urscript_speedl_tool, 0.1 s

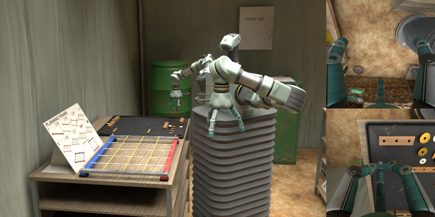R 85 650 2437, 0 100 0, -63 0 -78, 7, tips 0 -11 146, 10 6 146, -10 6 146. L 215 416 1244, 0 100 0, -43 0 90, 142, tips 0 82 147, 71 -41 147, -71 -41 147. Base. Camera 743, 0 26 97, 100 2 0

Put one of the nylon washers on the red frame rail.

speedl(in_tool([0.000, 0.000, 0.000, 0.00, 0.00, 0.00]), a=5) # right
rq_move(255) # right
set_thumb([0.000, 0.000, 0.000]) # right
set_index([0.000, 0.000, 0.000]) # right
set_middle([0.000, 0.000, 0.000]) # right
speedl(in_tool([0.000, 0.000, 0.000, 0.00, 0.00, 0.00]), a=5) # left
rq_move(0) # left
set_thumb([0.000, 0.000, 0.000]) # left
set_index([0.000, 0.000, 0.000]) # left
set_middle([0.000, 0.000, 0.000]) # left
set_base([0.000, 0.000, 0.00])
